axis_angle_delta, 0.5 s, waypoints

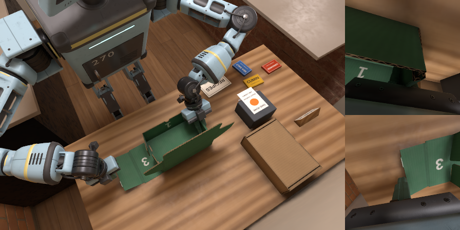R 446 -260 833, 1 11 -99, 10 99 11, 0. L 491 140 811, 52 -5 -85, 8 100 -1, 13. Base. Camera 765 -145 1668, -42 23 -88, 58 82 -6

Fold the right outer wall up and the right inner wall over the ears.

right position: 0.2 0.4 -3.6; rotation: 0.99 -0.15 0.02 1.6
left position: 0.3 0.2 -0.9; rotation: 0.34 -0.88 0.33 1.0; gripper: 1.3
base: 0.0 0.0 0.0
